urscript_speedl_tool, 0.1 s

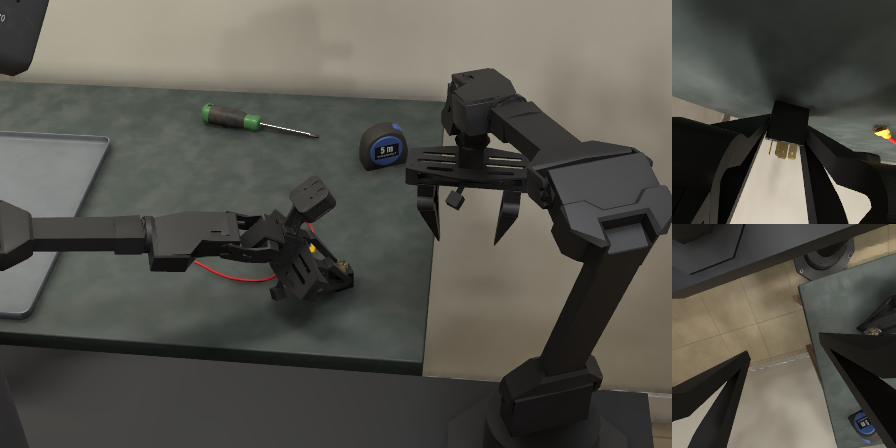R 135 878 1011, 0 100 -3, -99 1 16, 66. L -23 1033 1109, 70 64 32, -41 0 91, 27. Camera 1054, -2 65 76, 100 3 0

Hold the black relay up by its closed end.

speedl(in_tool([0.000, 0.000, 0.000, 0.00, 0.00, 0.00]), a=5) # right
rq_move(0) # right
speedl(in_tool([-0.067, 0.057, -0.183, 0.39, 0.12, 0.41]), a=5) # left
rq_move(166) # left
